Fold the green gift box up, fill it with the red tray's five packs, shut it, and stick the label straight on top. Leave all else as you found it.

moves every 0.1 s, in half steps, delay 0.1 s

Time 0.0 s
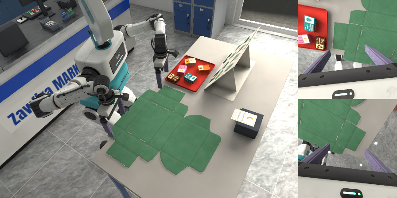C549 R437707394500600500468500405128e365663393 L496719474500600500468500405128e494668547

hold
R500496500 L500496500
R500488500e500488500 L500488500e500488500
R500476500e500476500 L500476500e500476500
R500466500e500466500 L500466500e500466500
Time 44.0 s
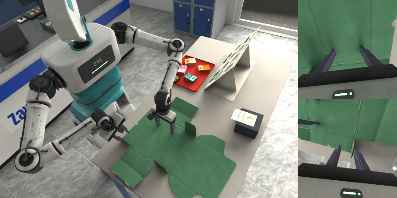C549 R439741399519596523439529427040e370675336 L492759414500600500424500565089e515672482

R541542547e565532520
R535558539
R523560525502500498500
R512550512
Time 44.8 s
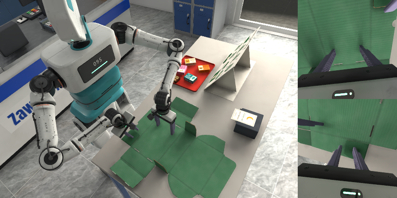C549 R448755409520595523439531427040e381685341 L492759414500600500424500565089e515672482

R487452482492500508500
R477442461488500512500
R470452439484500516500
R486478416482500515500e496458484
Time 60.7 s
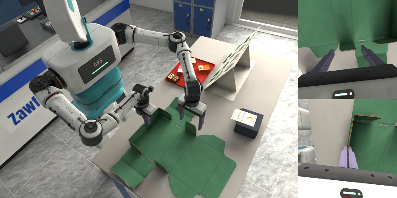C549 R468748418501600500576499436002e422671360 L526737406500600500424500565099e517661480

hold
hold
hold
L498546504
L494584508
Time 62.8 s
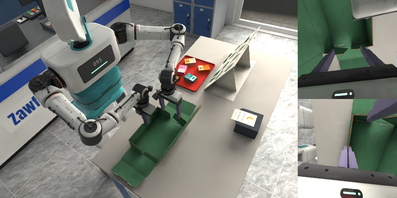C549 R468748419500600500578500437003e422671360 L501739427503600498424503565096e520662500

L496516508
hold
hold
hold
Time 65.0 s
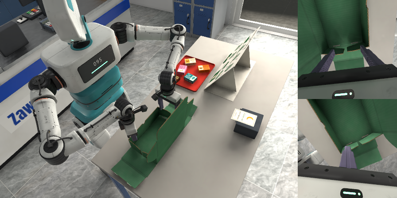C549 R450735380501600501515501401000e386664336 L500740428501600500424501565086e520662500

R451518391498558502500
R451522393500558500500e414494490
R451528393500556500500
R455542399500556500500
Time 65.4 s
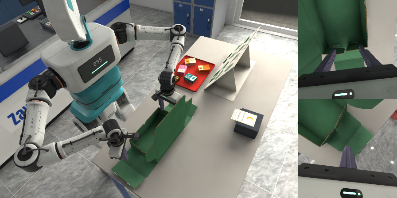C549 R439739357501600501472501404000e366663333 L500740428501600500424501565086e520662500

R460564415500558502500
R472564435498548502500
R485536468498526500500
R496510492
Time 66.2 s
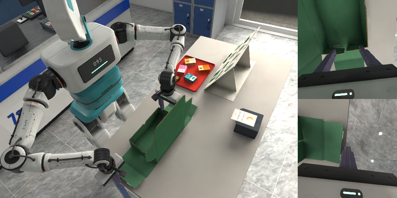C549 R432751340500600500437500422000e359666334 L500740428501600500424501565086e520662500

R502498500
R504498500
hold
hold
hold
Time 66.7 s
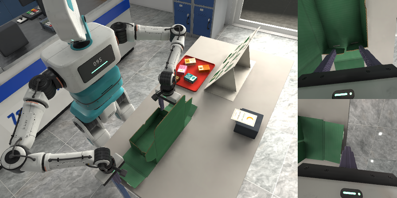C549 R432751340500600500437500422000e359666334 L500740428501600500424501565086e520662500

R502532500502500498500
R504556504506500494500
R510542514514500490500
R519508523520500485500
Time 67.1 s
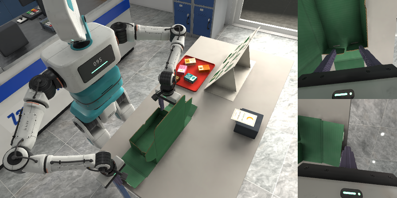C549 R433758341504600506438507422000e358669335 L500740428501600500424500565086e520662500

R523480525523500481500
R521464525525500481520
R521466525527500479500 L500514500
R517474521525500481540 L500514500
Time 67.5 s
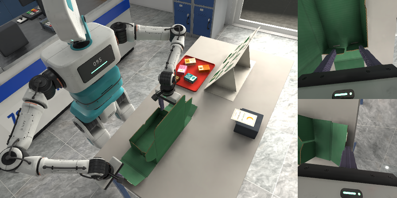C549 R436752345518596523440529426003e352669335 L500740428501600500424500565086e520662500

R515470520518500485540
R517458521512500488540e486486500
R521450525502500498527e506480494
R525446529492500508521
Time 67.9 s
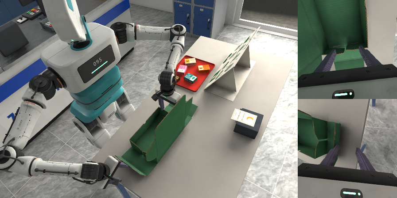C549 R440744350525592531443540429070e350666335 L500740428501600500424500565086e520663500

R535442541486500514500
R543444551482500515500
R546454555482500513500
R550466557486500512500
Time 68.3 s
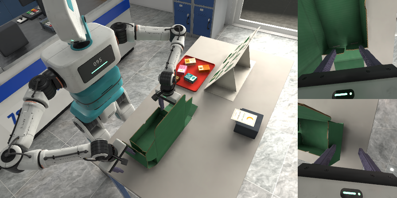C549 R448732360516597519439525425085e363663333 L500740428500600500424500565086e520663499

R550482557
R553496552
R549516539500500500500e558502508
R545532531e554512512
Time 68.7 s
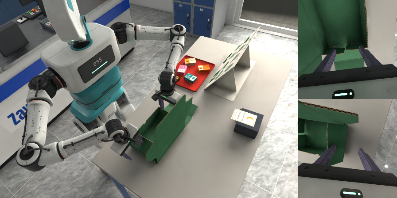C549 R458731371513598516439521424085e379663334 L500740428501600500424500565086e520663500

R535544523e538520511
R527548521500500500487
R523544519496500502500
R521540521494500504475
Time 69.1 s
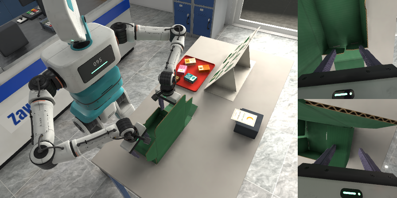C549 R465740376512598516439520423085e387667337 L500740428501600500424500565086e520663500

R516538516492500508500
R508534508490500510478
R500532498490500510500
R494534492490500508493
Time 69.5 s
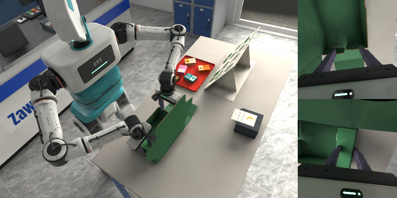C549 R467746378507599510438512422050e394669340 L500740428501600500424500565086e520663500

R492532492490500508500
R490526494492500508490
R490520496492500506500
R490518494492500506481
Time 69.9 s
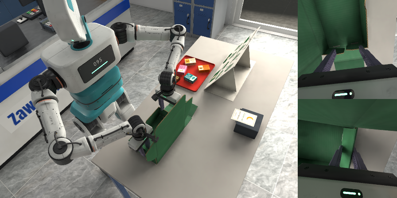C549 R465752377502600502438503422034e398671342 L500740428501600500424500565086e520663500

R492510490
R500504490
R500502488
hold
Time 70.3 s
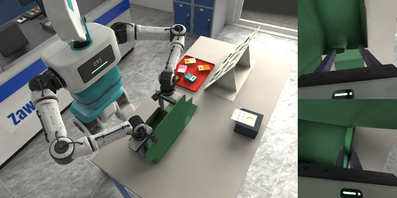C549 R464753376500600500438500422017e398671342 L500740428500600500424500564086e520663500

hold
R500502494500502500492
R500502494498502500492
R500502494498500500492
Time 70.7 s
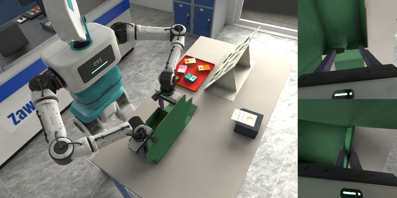C549 R464753375501600501437501422016e397671342 L500740428500600500424500564086e520663500

hold
hold
R502500496500500500494
R502500496500500500495
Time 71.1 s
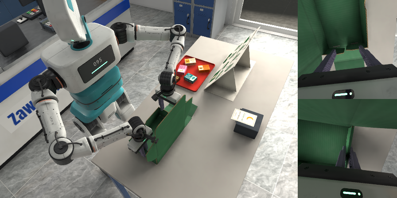C549 R463753375500600500438500422009e397671342 L500740428500600500424500564086e520663500

hold
hold
R504496498
R504494498
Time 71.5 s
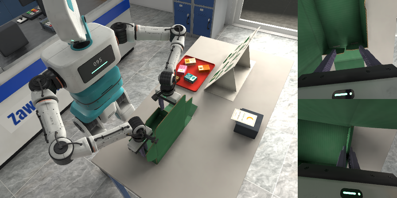C549 R463753375500600500438500422008e397671342 L500740428500600500423500564086e520663500

hold
hold
hold
hold
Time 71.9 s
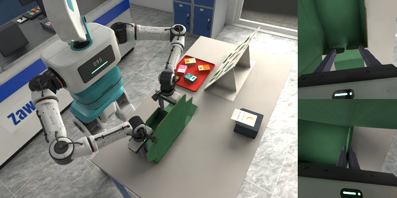C549 R463753375499600499438499422008e398671342 L500740428500600500423500564086e520663500

hold
L500486502
L494460496498500502460
L469462469484488502460e502486502
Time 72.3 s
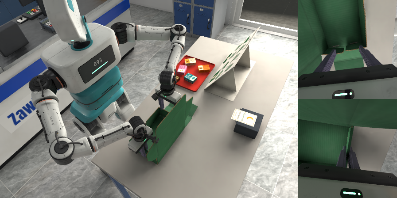C549 R464753374500600499438499422008e398671342 L499737428500600499423500564086e520661500

L442482446470476501460e500500498
L430494434462472505460
R500500502 L428496430462470507460
L426496430462470509460
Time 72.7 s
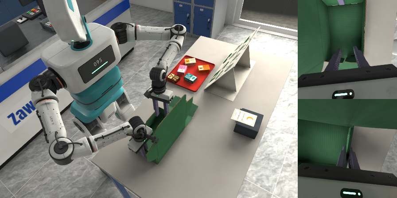C549 R464752374500600500438500422008e398671342 L485734414500597475412512546046e520664498

L426496432462472511460
L426496432460474515475
L428496432460474517500
L428496432461474517500
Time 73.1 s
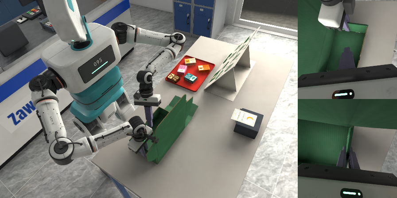C549 R464752375500600500438500422008e398671342 L469733399499585448403513523000e517675494

L428496432461476519500
L428496432461478521500e459580475
L434496438463480521500e453578479
L459498463478486513500e466552489
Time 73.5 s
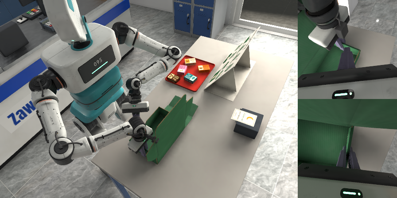C549 R464752375500600500438500422008e398671342 L454732385499567426400502504000e508692487

L486500488
L500502498498500500500
hold
hold
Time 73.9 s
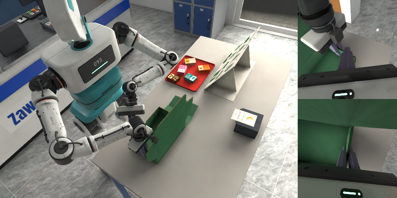C549 R464752375500600500438500422008e398671342 L452732383499565424400500501000e506694487

R500500500498500502500 L502508500
R498502500496500504500 L502516500
R498504500496500504500 L502520502
R496506498494500504500 L500518502
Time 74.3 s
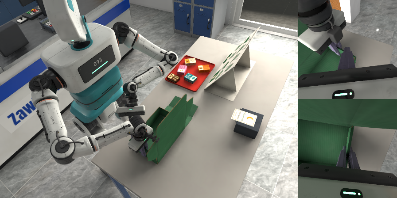C549 R464752375499600498438498422008e399671342 L452734383499564424400500501000e506696488

R496506498492500506500 L500518500
R496506496492500508500 L502520502
R496502498492500508508
hold
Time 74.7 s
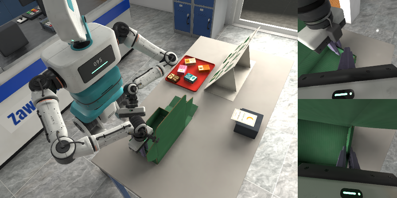C549 R464753375498600498438497422009e399671343 L452736383499563423400500502000e505697489

L502514502
hold
R498500498
R498500498494500504508
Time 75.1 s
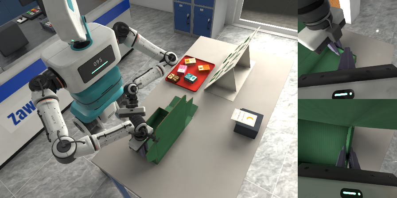C549 R463753374497600496438495422011e400671343 L452736383499563422400500502000e505697489

hold
hold
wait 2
R500504498 L504516506
R500506498 L508520510
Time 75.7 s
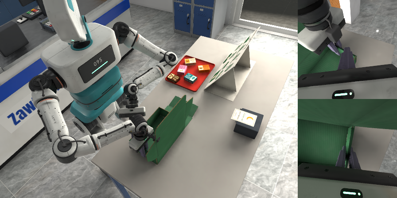C549 R463753374496600496438494422011e400671343 L452736383499563422400500502000e505697489

R500510498 L510522512
R498514498 L512526516
R498518498 L512526516
R498520498 L512526516
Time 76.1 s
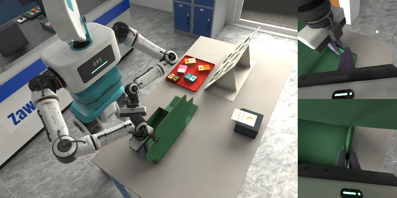C549 R464754375497600496438495422012e400671343 L453737384498562421400499502000e506697493

R496520496
R496518494496500506500
hold
hold
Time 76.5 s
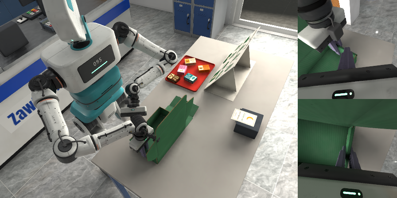C549 R464755375497600496437495422011e401672344 L453737385498562421400499502000e506697493

hold
R496516494496500504490 L506514506
R496514494 L502502502
R496504496502498500500 L504484504
R498496498506498496500 L512468512506498500500e516474492
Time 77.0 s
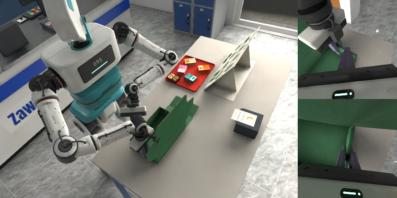C549 R464755375498600496438496422011e400672344 L453737385498564423400499502000e506697492

R500494500506500496500e490492494 L539464537512492506500e531456523
R500496502502500500500 L566474566522486515500e538442555
L582486580525482519500e538436575
L584494584526480517500
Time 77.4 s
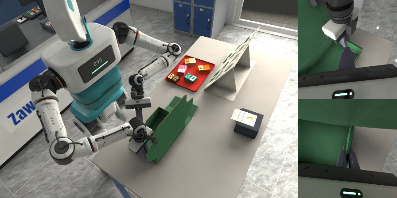C549 R464754375499600499438499422009e398671342 L466730397499573432401491492000e513685502

L584500584528480517500
L584502584528478517500
L586504584528476515500
L586508584528476513500
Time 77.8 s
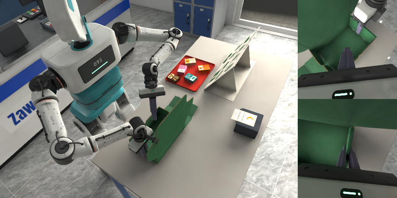C549 R463754375499600499438499422009e398671342 L484730416499585448405483473000e516674520

L584510582526478511500
L584512582526476511500
L584514582526474511500e489468546
L584516582528476509500e491472538
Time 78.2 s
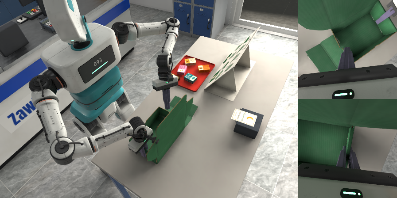C549 R463754375499600499438499422009e398671342 L502732434499593464414482453000e513666532

L584520584528476507500e491480528
L582526582526474505500
L580534580526474503500
L576542578528474503500
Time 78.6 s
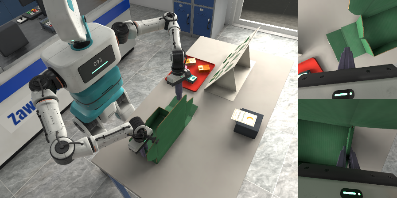C549 R463754375499600499438499422009e398671342 L520738452500599483425489435000e511663538

L566560568528474503500
L553572552524474501500
L531550529514484498500
L510518510
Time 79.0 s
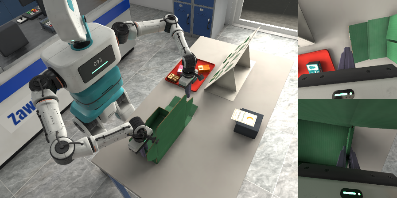C549 R464754375499600499438499422009e398671342 L531750464499600500437499422000e512667535

L500500500502500498500
hold
hold
L500500500
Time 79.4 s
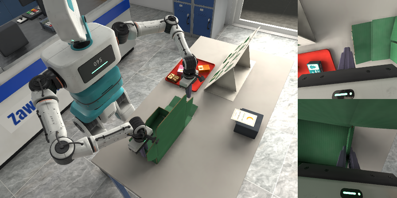C549 R464754375499600499438499422009e398671342 L531750464500600501437500422000e512667534

hold
hold
R498500500
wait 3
L498532498496498502500
L494558494492498506500
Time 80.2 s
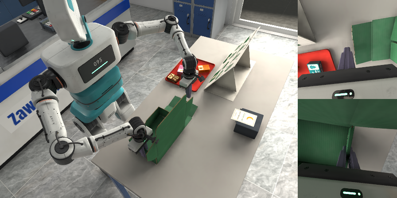C549 R463754375499600499438499422009e398671342 L531753463499600499438499422000e512667534

L486542486488500512500
L481508477482500515500
L481480475477500517500
L483466477475500519520
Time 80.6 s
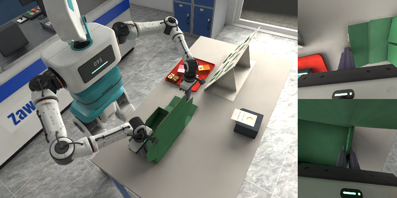C549 R463754374499600499438499422009e398671342 L528757460489599487439483423000e511669536

L485466480473500519500
L488472484473500519540
L488468486480500515540
L485458482488500510540e500486506
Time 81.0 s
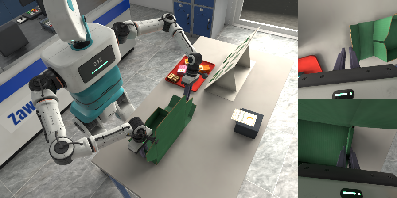C549 R463754374499600499438499422009e398671342 L525749456476592469443461428036e509667541

L481450475500500500534e506482496
L477446471510500492531
L467444461516500488500
L459444451518500487500
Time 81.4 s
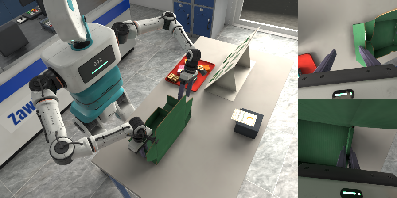C549 R463754374499600499438499422009e398671342 L521739451478594472442465427085e510664540

L456454443516500486500
L454466439514500488500
L456482439508500492500
L462496441
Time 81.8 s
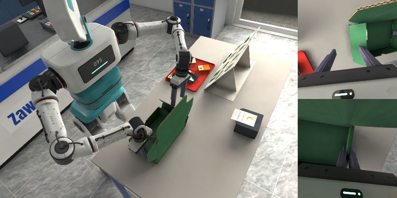C549 R463754375499600499438499422009e398671342 L510730437487598484439479423085e517665523

L472514445500500500500
L479532451
L483544461
L485546470500500500487e501516468
